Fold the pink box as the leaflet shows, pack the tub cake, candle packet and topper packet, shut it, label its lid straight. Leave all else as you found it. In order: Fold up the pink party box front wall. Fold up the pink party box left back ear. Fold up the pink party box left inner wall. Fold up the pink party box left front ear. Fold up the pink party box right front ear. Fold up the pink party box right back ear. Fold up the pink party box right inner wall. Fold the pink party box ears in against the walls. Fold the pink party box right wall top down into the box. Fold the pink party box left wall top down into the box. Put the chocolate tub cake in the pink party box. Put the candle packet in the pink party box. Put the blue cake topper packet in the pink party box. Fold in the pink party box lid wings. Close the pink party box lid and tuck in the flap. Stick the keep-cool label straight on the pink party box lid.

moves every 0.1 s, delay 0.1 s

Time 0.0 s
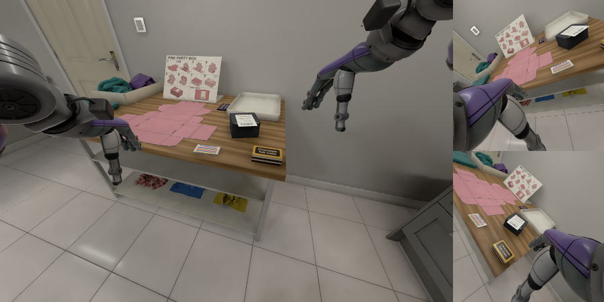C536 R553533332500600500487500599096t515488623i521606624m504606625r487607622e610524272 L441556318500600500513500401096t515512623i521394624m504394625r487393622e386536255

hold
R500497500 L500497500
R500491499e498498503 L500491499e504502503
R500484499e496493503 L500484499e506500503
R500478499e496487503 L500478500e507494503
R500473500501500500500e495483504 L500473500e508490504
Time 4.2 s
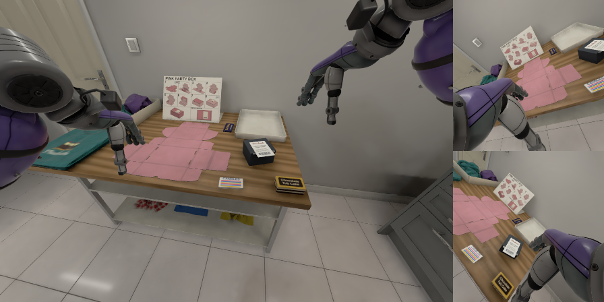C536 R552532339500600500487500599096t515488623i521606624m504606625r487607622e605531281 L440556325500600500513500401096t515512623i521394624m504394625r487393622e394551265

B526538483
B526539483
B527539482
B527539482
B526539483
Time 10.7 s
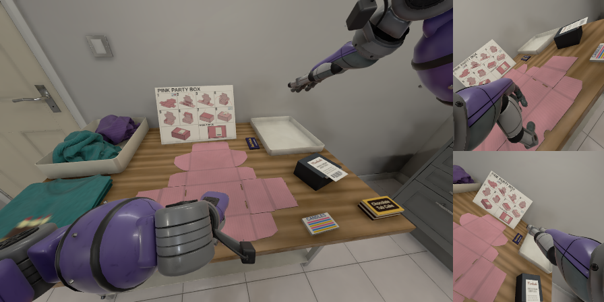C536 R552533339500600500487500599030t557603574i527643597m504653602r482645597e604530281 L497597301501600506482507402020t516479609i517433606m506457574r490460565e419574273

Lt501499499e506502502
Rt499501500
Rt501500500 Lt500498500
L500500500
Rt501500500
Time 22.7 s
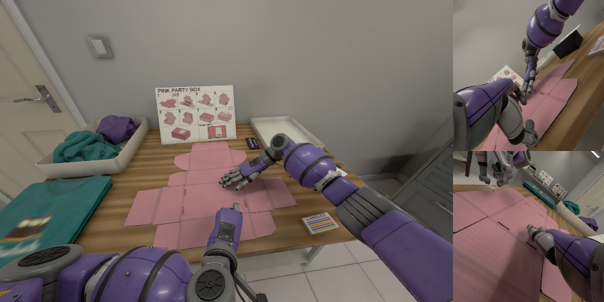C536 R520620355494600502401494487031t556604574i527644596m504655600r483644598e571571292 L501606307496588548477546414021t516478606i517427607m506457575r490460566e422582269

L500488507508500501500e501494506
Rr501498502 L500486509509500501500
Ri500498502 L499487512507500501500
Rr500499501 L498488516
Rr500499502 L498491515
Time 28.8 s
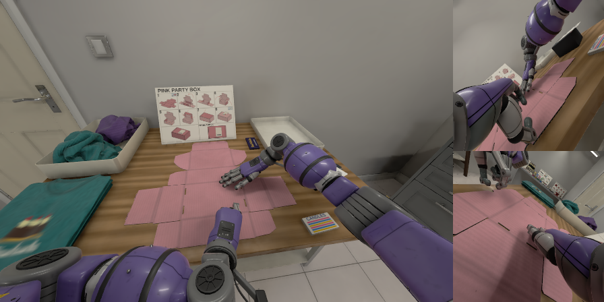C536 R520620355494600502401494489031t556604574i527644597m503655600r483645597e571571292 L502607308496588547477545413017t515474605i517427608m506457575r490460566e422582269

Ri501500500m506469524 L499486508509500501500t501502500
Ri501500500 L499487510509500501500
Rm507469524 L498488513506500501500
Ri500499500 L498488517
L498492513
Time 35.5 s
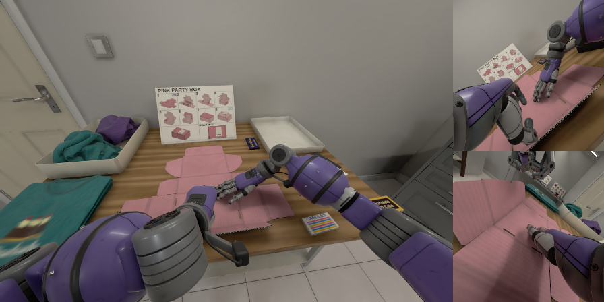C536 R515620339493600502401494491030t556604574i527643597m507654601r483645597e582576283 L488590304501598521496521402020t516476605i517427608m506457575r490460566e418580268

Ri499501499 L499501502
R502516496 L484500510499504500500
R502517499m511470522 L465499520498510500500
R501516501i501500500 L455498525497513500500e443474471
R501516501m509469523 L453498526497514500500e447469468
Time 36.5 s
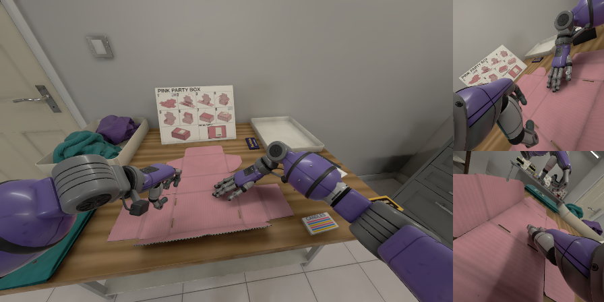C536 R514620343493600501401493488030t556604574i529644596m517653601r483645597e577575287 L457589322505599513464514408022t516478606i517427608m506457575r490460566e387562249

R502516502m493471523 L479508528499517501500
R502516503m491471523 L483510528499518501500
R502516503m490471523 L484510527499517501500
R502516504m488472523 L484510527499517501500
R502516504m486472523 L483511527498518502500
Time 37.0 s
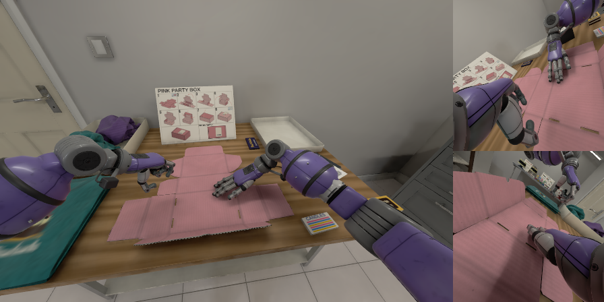C536 R513620345493600501401493486030t556604574i529644596m518653600r483645597e575575288 L445593338507599508434511425022t516478606i517427608m506457575r490460566e389560255

R502515505m485472523 L484510527499518502500
R502515506m484472523 L484511528499518501500
R502516505m483472523 L485513526499517501500
R502516504m482472523 L486516524499515502500
Rm481472523 L492529517500510502500
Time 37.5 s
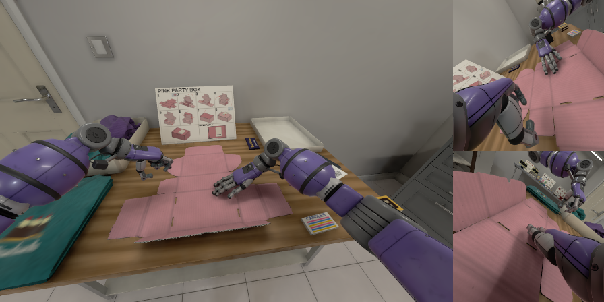C536 R513620346493600501402493484030t556604574i528644596m516654600r483645597e574574289 L437598351507600504413508451022t516478606i517427608m506457575r490460566e402559270

R503515501m480472523 L499543508500504501500
Rm481472523 L501536502
R503515501m482472523 L500516502
Ri500499501m482471523
hold
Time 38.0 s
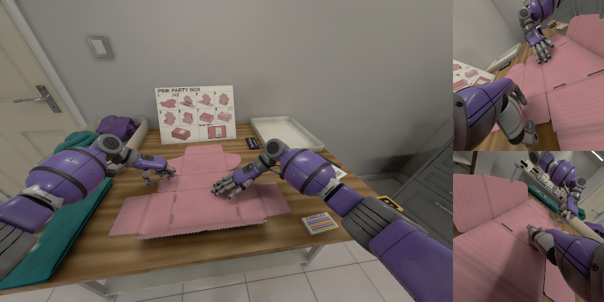C536 R513620346493600501401494484031t556604574i527644596m509655600r483645597e574574289 L436611354507600503410507457022t516478606i517427608m506457575r490460566e406563272

Ri500499501m484470523
R503515502m484470523
Rm484470523 L499502502
Rm486469523 L499503503
Ri501499501
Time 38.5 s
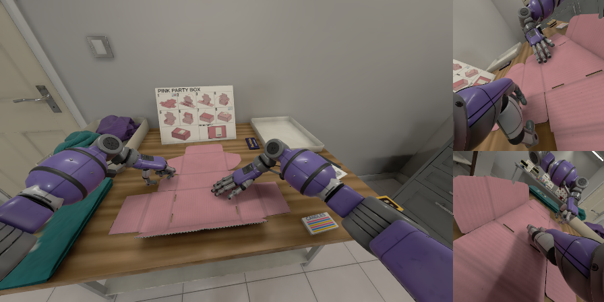C536 R513620346493600502402494484031t556604574i526644596m504655600r483645597e574574289 L436612354506600503410507456022t516478606i517427608m506457575r490460566e406563272

Rm487469523
hold
Ri501499501
L499503500
L498507498500501500500
Ri501499502m488469523 L498511497
L499514498
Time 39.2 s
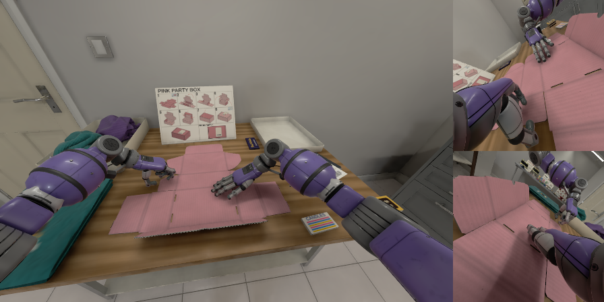C536 R513620346493600502402494484030t556604574i526643596m503655600r483645597e574574289 L435613353506600503410507457022t516478606i517427608m506457575r490460566e406564272

L501512501
L504507503
Ri501498502m489470523 L507504503
L508504502t501500500
L508504502
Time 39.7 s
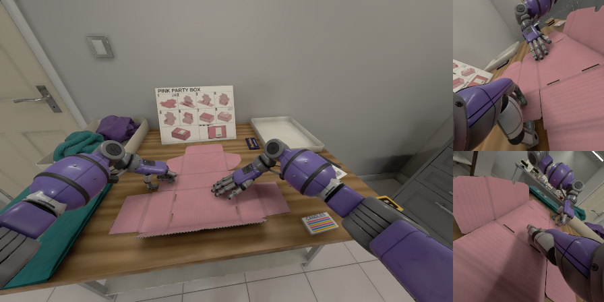C536 R513620346493600502402494484030t556604574i527643597m504655600r483645597e574574289 L437616353506600504410507457022t516479606i517428607m506457575r490460566e407565272

Ri501500500
Li499499501
hold
Lt502497500
Ri501500500 L505503502500501498500t503497499
Rm490470523 L503500501502501493500i499498500e496502496
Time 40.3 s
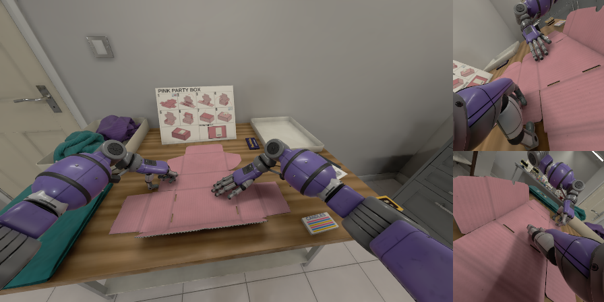C536 R513620346493600502402494484031t556604574i527644597m504655600r483645597e575574289 L437616353506600504410507457024t515481607i517428608m506457575r490460566e407565272

L502497501504500488500t503496499
Ri501499500 L501495501506500486500i500500499
L501494501507500484500t503495498i500501500
L501494500508499483500t504495498
Ri500498501 L501493500507499484500t504494498
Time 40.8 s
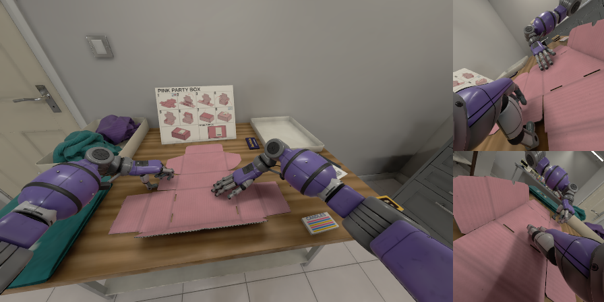C536 R513620346493600502402494484030t556604574i528643596m504655600r483645597e575574289 L437612353531594515415535460024t516480606i517427608m506457575r490460566e405569267

Ri499500500 L503491501505500488500
L507487503503500493500
Ri500502499 L513482503500500499500
Ri500500501 L518481504498500502500t502495500
L524484506t502495500
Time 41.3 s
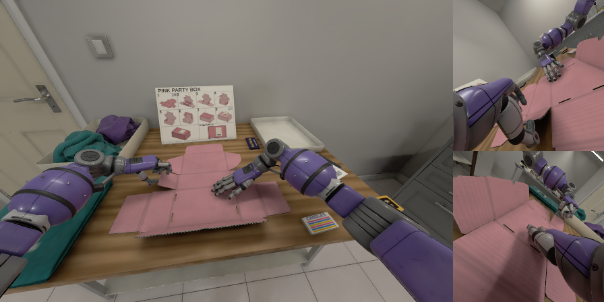C536 R513620346493600502402494484031t556604574i527645595m504655600r483645597e575574289 L440604353540590520419545462022t517479605i517427608m506457575r490460566e404570265

Rm491469523 L527489508
L529496509t501498502
L530504512499500501500t499500503e511499510
Ri499499501m491470523 L533510514498500503500t498503503e515497514
L533511515498500506500t498503502
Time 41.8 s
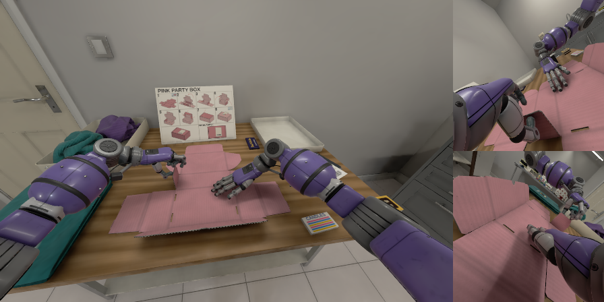C536 R513620346493600502401494484031t556604574i527644596m504655600r483645597e575574289 L454600357538591518418542461018t519475606i517427608m506457575r490460566e407569269

L532517512495500510500
L528523510494500513500t498502501
Rm491470523 L522527508494500514500t498502500
L509518505496500510500
L489491501499500501500t499501499
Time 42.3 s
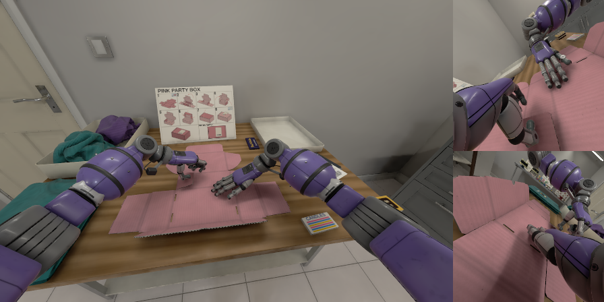C536 R513620346493600502401494484031t556604574i527644596m504655600r483645597e574574289 L468611361519598509411521459022t516479607i517427608m506457575r490460566e418566278

Rm491471523 L470470498502500496500
L457469496502500496500
R503512502i500499502 L457477496t501500500
R503504502 L468485498499500500500
R503495502i500499501m492471523 L480491499
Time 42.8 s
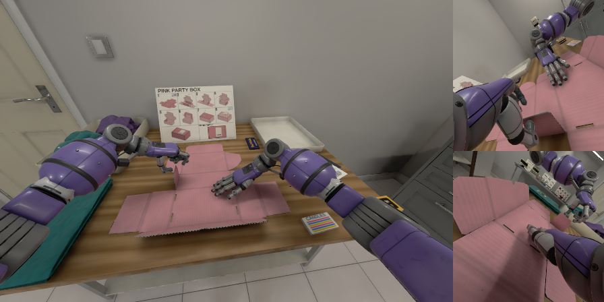C536 R513620345494600502401494484030t556604574i527644597m504654601r483645597e575574289 L451598359522597511412524459022t516479607i517427608m506457575r490460566e410562275

R503487502 L486492500499500501500
R504483501m495476517 L490493500499500502500e495491500
R503479501i500499500m498481512 L491494499499500502500
R499479500i500503496m500489506 L487495494499500502500
R490485497m505510494 L479497482499501501500
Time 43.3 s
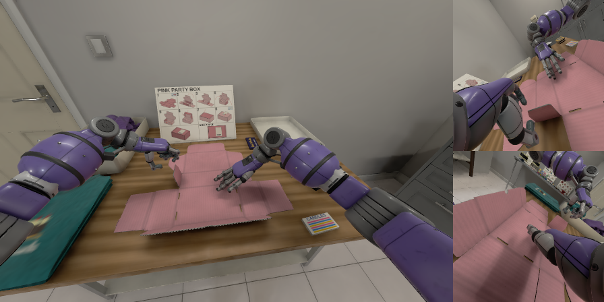C536 R514610346501600501401502487013t555604574i526639603m495625624r483645597e576570290 L444594358519598509412521459022t517479607i517427608m506457575r490460566e406558274

R483493494m506521486 L470499471499502502500
R479498493m507520486 L464501464499502502500
R477500493i501503496m505512490 L462501461499502502500
R476501493m503509491 L462501460499503502500e471496464
R476502493m502507493 L462501460498503502500e474492464
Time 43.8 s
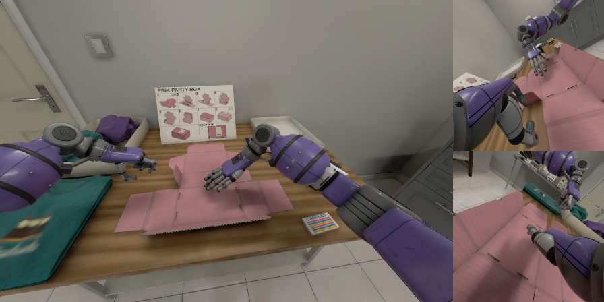C536 R503607342503600501401503487026t556604574i526640601m504649607r483645597e571570292 L424593338515599508409517462022t517479607i517427608m506457575r490460566e390558256

R477502493m501505495 L462502460498502502500
R474502492 L468504465498502502500
R466503490 L481512478498502503500
R456503487e475502505 L493519490498501504500
R451503486e471501505 L501524497498500504500
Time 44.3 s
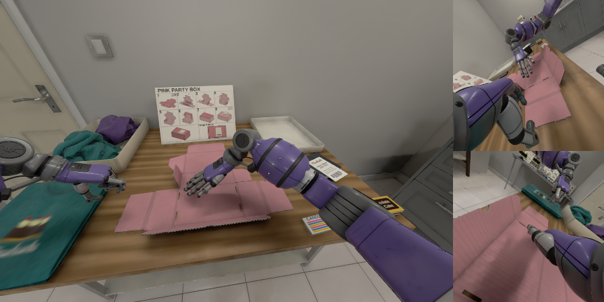C536 R488608338503600501401503487028t555604574i527640601m505654602r483645597e563572294 L410597323511599505407512464022t517479607i517427608m506457575r490460566e382556243

R457506487e472503502 L504525499498500504500
R477513493e485506498 L504520500
R494519498e496507496 L503516501
R501522500 L503515501
R501522500 L502514501
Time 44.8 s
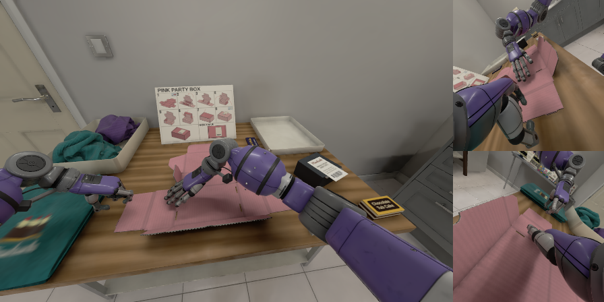C536 R474615333503600501401503487028t555604574i527640601m505654602r483645597e553573294 L412608323506600503407507464022t517479607i517427608m506457575r490460566e383559243

R500522500 L501515500
R500522499i500502497 L501513500
R501518499i500500499m499495505 L501507501
Ri500499500m499494507
Ri499496503m499495506
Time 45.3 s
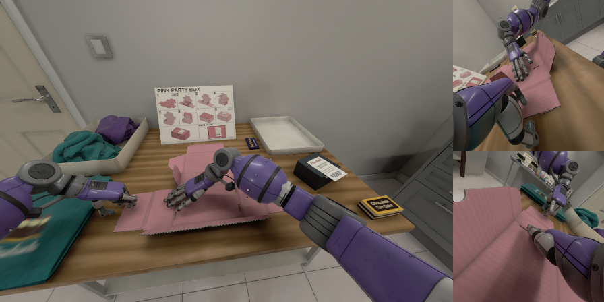C536 R473620334497600501401497487033t555604574i527645595m505658595r483647595e553577292 L412613323506600503407507464022t517479607i517427608m506457575r490460566e384562244

Ri499496503m499495507r499498503
Ri500498501m499494508r499497503
Ri500498501m499493509r500496504
Ri500495503m499492510r500496504 L499500500
Ri500496503m499491511 L499499500
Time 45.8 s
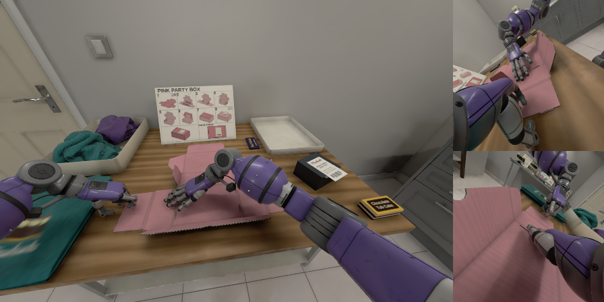C536 R473620334496600501401496487033t555604574i527645595m504658596r482647595e553578292 L412613323506600503407507464022t517479607i517427608m506457575r490460566e384562244

Ri500498500m499490512
Ri500499499m499489512r500496505
Ri500498500m499489513
Ri500498501m499488514r500495506 L500501501
R501512499i500498503m499485516 L504504504
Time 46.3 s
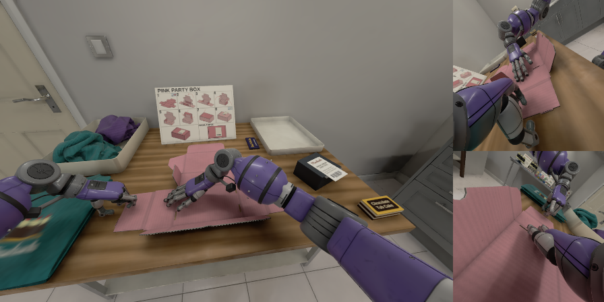C536 R473621334496600502401496487032t555604574i527644593m504658596r482647595e553578292 L412613323506600503407507464022t517479607i517427608m506457575r490460566e384561244

R501514499m499486515r500494506 L508507507
Ri500498503m499485516r500494506 L508509507
R502515499i500498503 L506509504
Ri500498504m499485516r500494507 L506507502
L508503502
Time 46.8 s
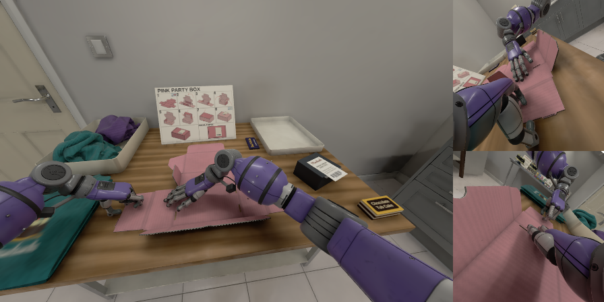C536 R473621334494600502401494487032t555604574i527644594m505657597r482645596e553578292 L416616325506600503407507464022t516479607i517428607m506457575r490460566e386564246

Rm499484517 L507503501
Ri500496505m499483517 Lt501498499
Ri500497504m499482518
Rm499482518
R503516499499501489500i500497504m499481518 Lt502496499
Rm499480519 L504501501501500495500
Ri500498503 L503498501503500491500t502495498
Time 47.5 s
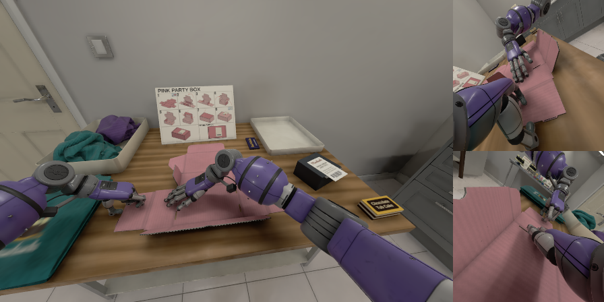C536 R473620334493600502401494487031t555604574i527643597m505656599r482644598e554578292 L417616325506600503407506464024t516481607i517428608m506457575r490460566e386564246

Rm498479519 L503496501504500487500
Rm498479520 L503494501505500485500t503494498
Ri500499502m498478520r500496504 L504493501506500484500t503493497
Ri500499501 L504491501506500483500e501506494
Ri500498502m498478520 L505489501505500486500t502492497
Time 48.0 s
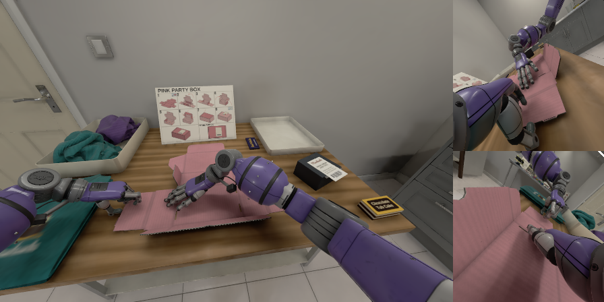C536 R473620334493600502401493488031t555604574i527644597m505655600r482644599e554578292 L418612325530594512412533466025t517481607i517428608m506457575r490460566e387567243

Ri500498502m498477520r500497503 L506486502505500488500
Ri500499501 L509484502504500490500t501492498
L512483503503500490500
Rm498477520 L515484503502500492500
Ri500500499r501499502 L517486503502500494500t501495500
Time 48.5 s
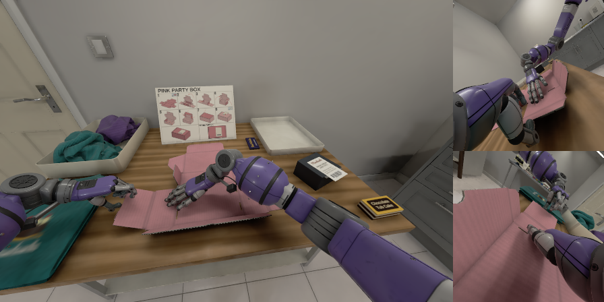C536 R472620334493600502401493488030t555604574i527642599m505654601r482643599e554578292 L420603326547586519420551469021t517478605i517428608m506457575r490460566e386568241

L513492503501500496500
Ri500500499r501499501 L507499502t500499502
Ri500500498m498476520r501498502 Lt500501503
Ri500500498 L501504502500500499500
Ri500500498r500499500 L501504502t500503504
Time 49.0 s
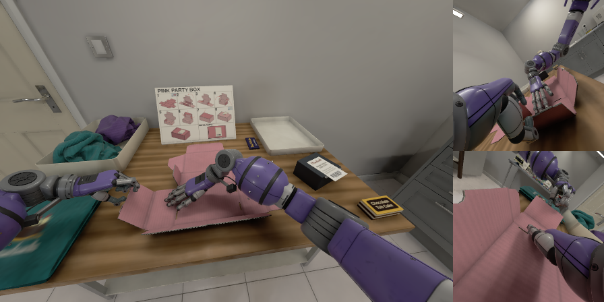C536 R472620334493600502401493488030t555604574i526643598m504654601r482644599e554578292 L425598326552583520422555470017t517474604i517428608m506457575r490460566e386568241

Ri501501497m498476520r501500500 Lt499504504
Ri501502496m498475520 L503504502t499504504
Ri501503494m498475521 L511501502499499501500t499504504
Ri501503494r501500500 L521497503499498502500t499504503
Ri501504493r500500499 L529498505498499505500t499504503e498495502
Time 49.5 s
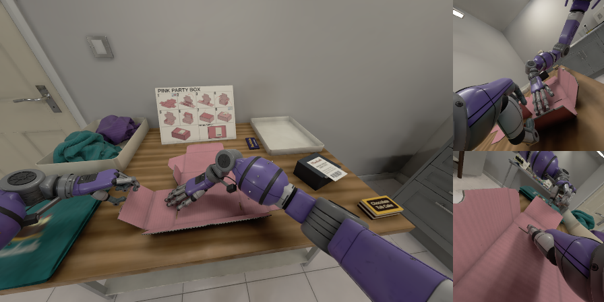C536 R472620334493600502401493488030t555604574i527644597m504654600r483644598e554578292 L427596326550584521422554468020t517477606i517428608m506457575r490460566e385567240

Ri501504492m498474522 L534501507496500509500
Ri501504492 L535506508496500509500t500505504
Ri500501498m498473523 L534510508497500507500t500507505
Ri500499501m498472523r500501500 L532510508498500504500
Rm498471524 L527509506t500502501
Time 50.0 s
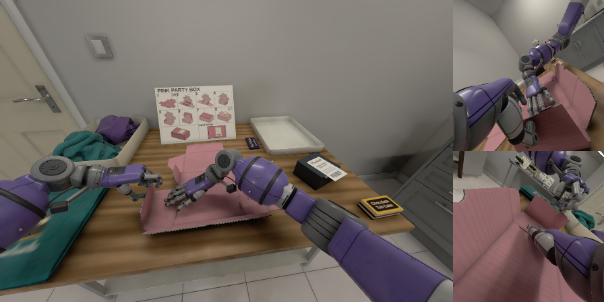C536 R472620334493600502401493488032t555604574i527646593m504655599r483645597e554578291 L442596329539591516416542465024t516481609i517428608m506457575r490460566e387566245

Ri500499501r500499501 L503501501t500500499
R503516499m498471524r500499501 L472490497500500501500t500498498
L457480494499503503500e488481494
Ri499500499m498471523 L461473494498506505500t500497498e490477501
L475479497498505504500
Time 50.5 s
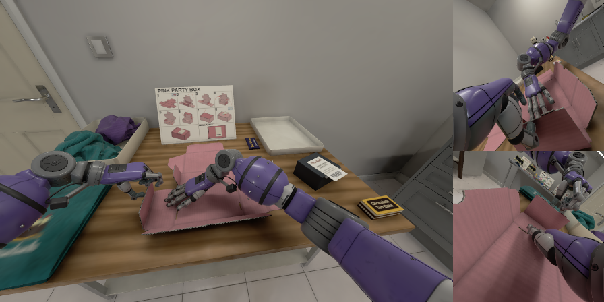C536 R472620334493600502401493488030t555604574i527643598m504654601r483645597e554578292 L436592328535593513413537467024t516481608i517428608m506457575r490460566e385561246

Ri500501498m499471523
L498500501
Ri500501497
Ri500501497
Ri500502496
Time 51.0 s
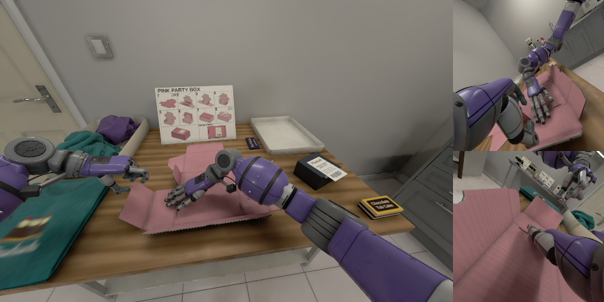C536 R472620334493600502401493488030t555604574i527643598m504654601r483645597e554578291 L432588327532594511411534470023t516479607i517428608m506457575r490460566e384559246

Ri500502495m499471523 L499501502
Ri500503494 L499502503
Ri500502496m499470523
Ri500499502
hold
hold
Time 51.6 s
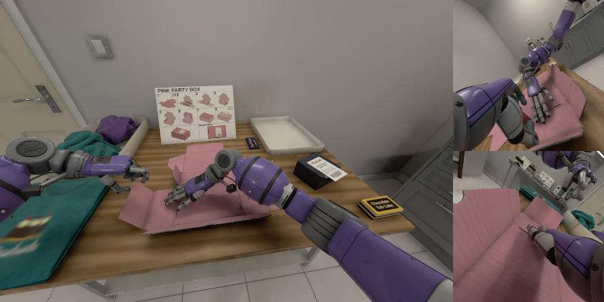C536 R472620334493600502401493488031t555604574i527646593m504654601r483645597e554578291 L432588327532594511411534470023t516479607i517428608m506457575r490460566e384559246

R495517498 L492496499500499501500
R487517496 L485491497
R482517494 L482488496499498501500
R481518493 L482489496498498502500
R481518493 L482489496499498502500
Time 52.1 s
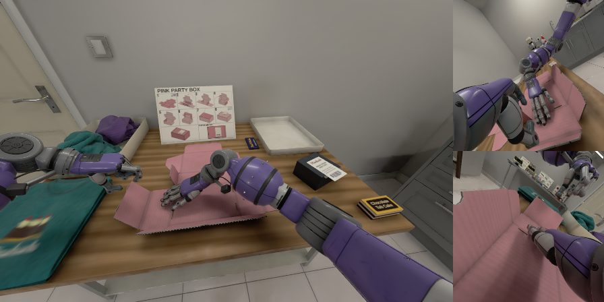C536 R466620333492600502401492488029t555604574i527644596m503652603r483645597e548578292 L426584325530595511411532467023t516479607i517428608m506457575r490460566e382556244

R481518493 L481489496499498501500
R480518493m502473521 L482489496499498501500
R482516494m503473521 L484490497499497502500
R489507495m504474520 L492495499499497502500
R496497495 L500500502499497501500
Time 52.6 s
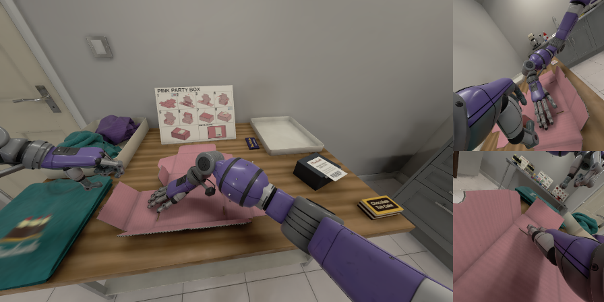C536 R457620332492600502401492489029t555604574i527644596m501651604r483645597e542578292 L418578323527596511412529464023t516479607i517428608m506457575r490460566e380553240

R500489497m505477517 L505502502499496501500
R502483498 L507502501500496501500
R502479499m505489508 L507502501500496501500
R505477500m503499501 L507502501499496501500
R522485504m500514490 L506502500499497501500
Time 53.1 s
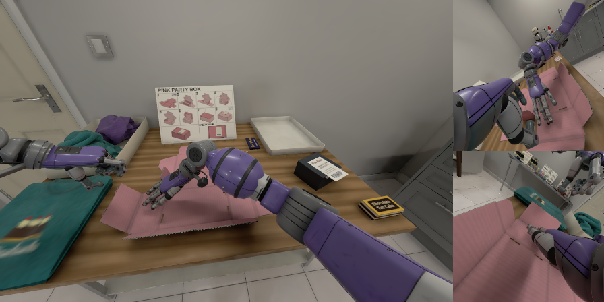C536 R457611330501600501401501488018t555604574i527644596m506629622r483645597e540573295 L420578323524596512414527457023t516479607i517428608m506457575r490460566e379552239

R542497507500499499500m498519485e533499502 L506502499500497502500
R553504509m498516486e542502499 L507502499499496502500
R554505509499499499500m499510491 L506502499499496501500
R553505510499499499500m499506494 L505502499499496501500
R548505509 L505502499499496501500
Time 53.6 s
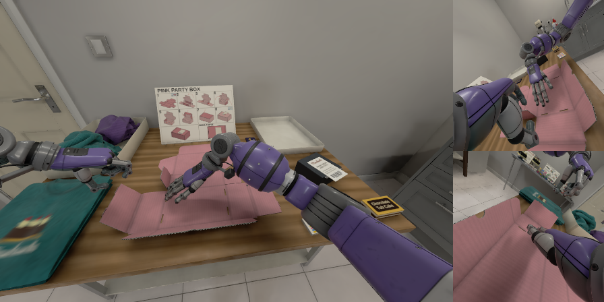C536 R478608334503600501401503487029t555604574i527644596m505651605r483645597e556572295 L423579323521597512416524451023t516479607i517428608m506457575r490460566e379551237

R530512505500499500500 L506501499499496502500
R511519502 L505501499499497502500
R500522500 L505501499499497502500
R498522500 L505501499499497502500
R500522500 L506501499499497502500
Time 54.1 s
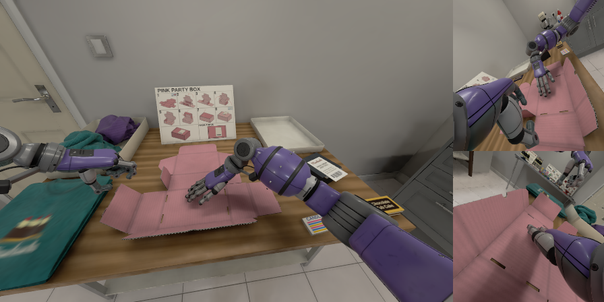C536 R491617336503600501401503486030t555604574i527644596m504654602r483645597e565576291 L427580322516598511419519444023t516479607i517428608m506457575r490460566e378550236

R501522499m500499501 L505501499499497501500
R500519499i500499501m500497504
R499515499499500495500i500498503
Ri500497503m500493509r500496505
R500511498i500497505m500492510
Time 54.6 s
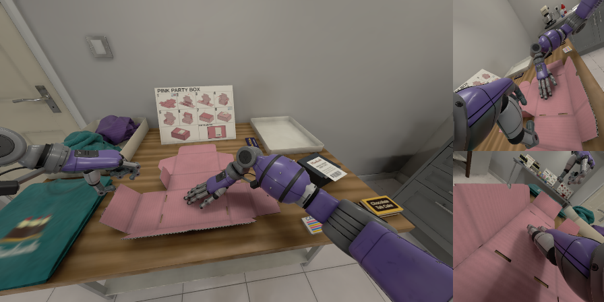C536 R491621337497600501401497486035t555604574i527647592m505660593r483648593e565578289 L428580322514598511421518441023t516479607i517428608m506457575r490460566e378550236

Ri500496505m500491512r499495506
Ri500495506m500489514r499494507
Rm500487515r499493508
Ri500496505m500487515 L499500500
Ri500496505m500487514r499494507
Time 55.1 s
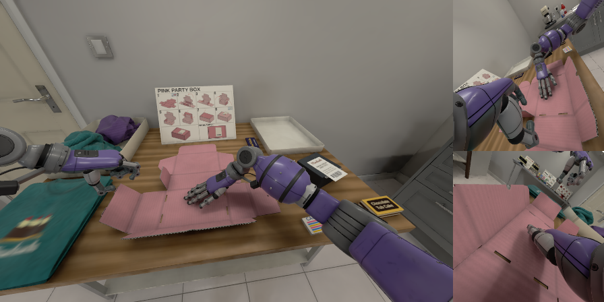C536 R490620337495600501401496486033t555604574i527645595m504658596r482646596e565578289 L428580322514598511421518441023t516479607i517428608m506457575r490460566e378550236

Ri500495506
Ri500496504m500487514
Ri500495505m500486514r500494506
Ri500496503m500486514 Lt500500501i500499502
Ri500495504m500486514 Lt501504508i500492510m499499511r500501505
Ri500497502 Lt502515516i501480517m499490532r499498526
Ri501498500 Lt500526515i502474513m498462546r498471551
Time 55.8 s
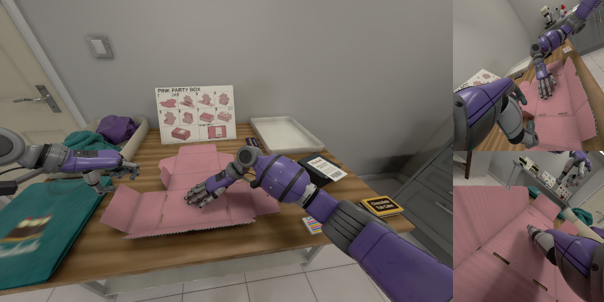C536 R490620337495600501401495485031t555604574i526643598m504656599r482644598e565578289 L428580321514598511421518441025t517480609i516424612m506457578r490461567e378550236

Ri501499499m500486514r500496504 Lt500527507i505481505m499441536r498443548
Ri501499499 Lt499517501i502489500m499450516r499444526
Ri501499499 Lt498508499i502495499r499462504
Ri501501498m501485516 Lm500492499r500482498
Ri500498502r500495506
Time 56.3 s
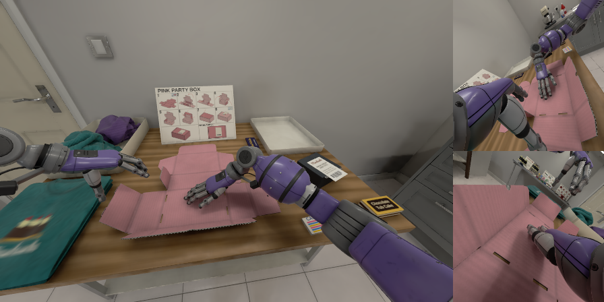C536 R490620337495600502401495486032t555604574i527644594m504657597r482645597e565578289 L428580321514598511421518441096t516512623i520395624m504395626r488398623e378550236

Ri500498504m501484517 L502503497500499500500t499494501i501506501m500505500r500505499
Ri500497504m500482519 L507507489500497500500t500488501i500512501m500511500r500511500
Ri500497504m500481519 L509510484500496500500t500484501i500512501m500512500r500511500
Ri499497504m500480520 L509512482500496500500t500487500i500511500m500512500r500511500
Ri500500501m500479521r500494506 L509512483500496499500t500497500i500506500m500507500r500506500
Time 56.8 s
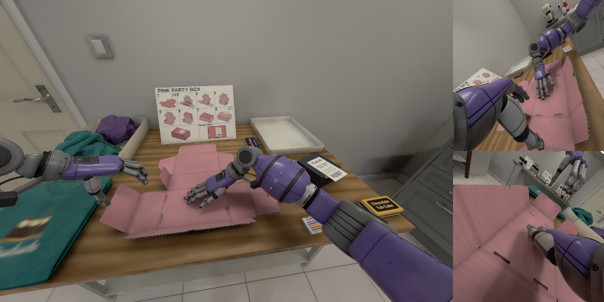C536 R490620337495600502401495486032t555604574i527644595m504657598r482645597e565578289 L431582317514598512423518439080t515500624i521406626m504405625r488404622e377549232

Ri500499501m500478521 L510511483500496499500t500488500i500507500r500507500
Ri499498503m500477521 L510511482500496499500t500496500i500501500m500502500r500501500
Ri499497504m501476521 L510511483500496499500t500496500i500502500m500502500r500504500
Ri499497504 L510511483500496499500t501483498i500511499m500508499
L510511483500496500500t500501500i500501500m500502500r500502500
